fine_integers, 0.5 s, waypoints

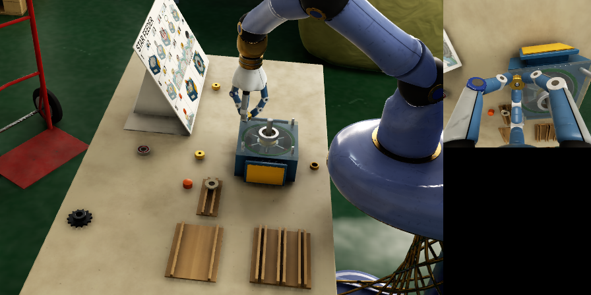R 467 -63 102, -1 0 -100, -91 42 1, 20, tips 0 -17 146, 15 8 145, -18 9 145. Base. Camera 167 1191 980, 22 -76 -61, -95 -31 4
46664,-6343,10161,16912,-26401,-91,2003,0,-1675,14569,1501,790,14499,-1823,901,14474,0,0,0

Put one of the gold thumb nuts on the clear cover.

46495,-5920,9914,22610,-21774,-111,2465,0,-1977,14589,1755,931,14539,-2011,1059,14498,2,-6,-2
